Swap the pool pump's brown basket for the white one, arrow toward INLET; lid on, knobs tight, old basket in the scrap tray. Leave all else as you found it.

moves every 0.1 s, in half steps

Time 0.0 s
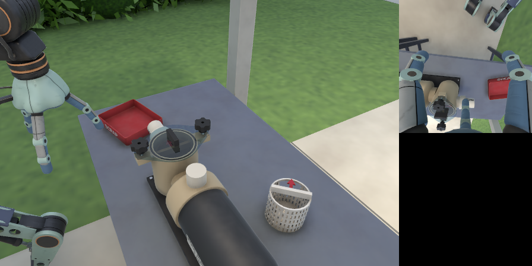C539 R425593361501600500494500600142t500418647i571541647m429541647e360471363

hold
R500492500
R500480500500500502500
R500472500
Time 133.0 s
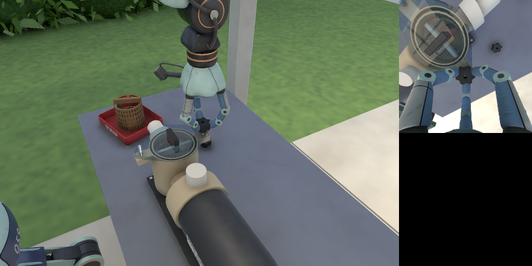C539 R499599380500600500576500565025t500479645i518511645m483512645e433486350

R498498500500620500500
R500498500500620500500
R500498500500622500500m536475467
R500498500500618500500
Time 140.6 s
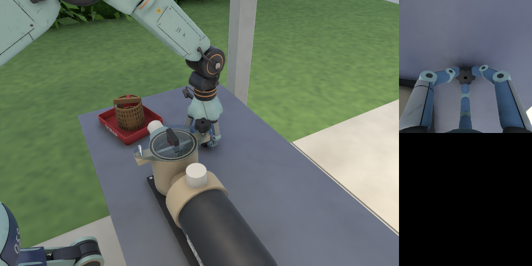C539 R501638412500600500599500512026t500480646i518510646m480511646e449516373

R500482500
R500472500
R500472500
R500480500
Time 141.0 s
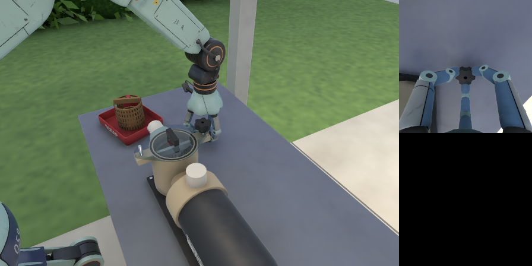C539 R501632412500600500599500512026t500480646i518510646m480511646e447513372

R500490500
hold
hold
R500470500500470500500
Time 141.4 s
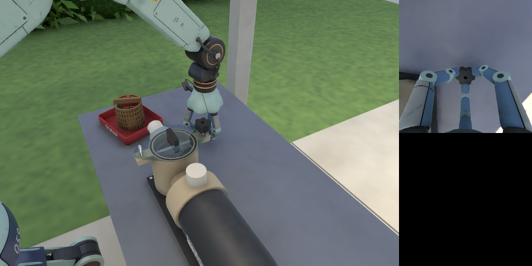C539 R501631411500600500599500515026t500480646i518510646m480511646e447512372

R498438498500440500500
R495414495500418500500
R492402490500402500500
R486400481500396500500
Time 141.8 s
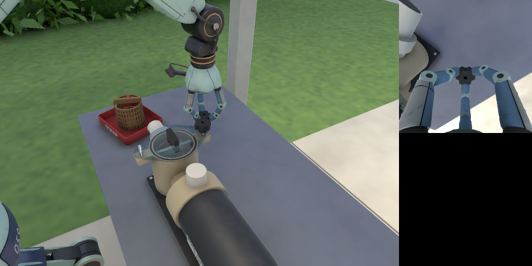C539 R499612410501600500570499571026t500480646i518510646m480511646e442502367

R480400471500392502500
R469410456500392502500m526485484
R459422446500394502500
R451436434500392500500
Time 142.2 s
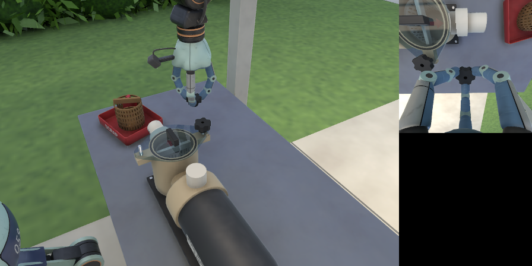C539 R492593400501600501497499600026t500480646i518510646m480511646e431488358

R445452424500392500500
R440468417498394502500
R439480415498394502500
R437492415500392502500
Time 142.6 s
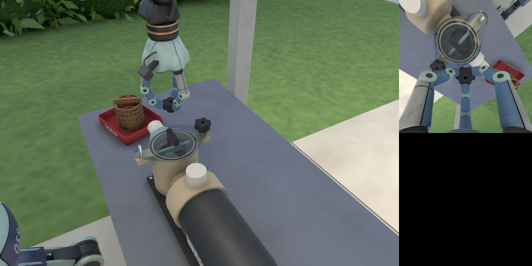C539 R479586382501600501426500567026t500480646i518510646m480511646e418476346

R437500415500392502500
R440510417498396500500
R446520427498404500500
R462528449498426502500
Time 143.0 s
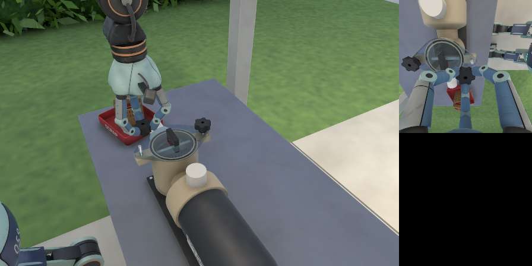C539 R467589365501600500400501500026t500480646i518510646m480511646e406470338

R480530471500452502500
R492520488500476502500
R498506498
hold
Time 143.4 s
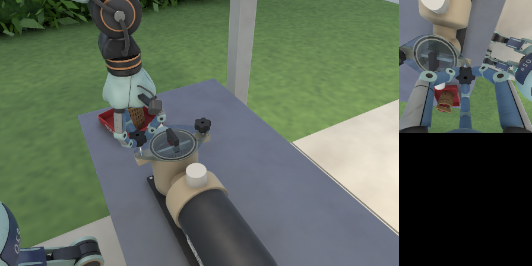C539 R465593363500600500401500484026t500480646i518510646m480511646e406470338

hold
R502504500500496500500
R502508500500490500500
R500512500
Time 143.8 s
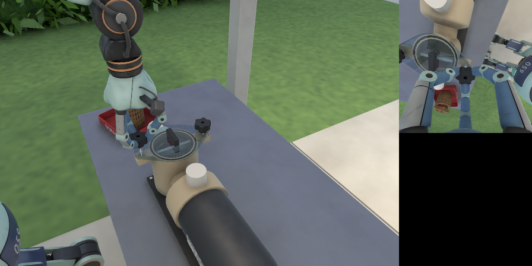C539 R466594363500600500402500481026t500480646i518510646m480511646e407471338

R500512500
hold
R500502500
hold
hold
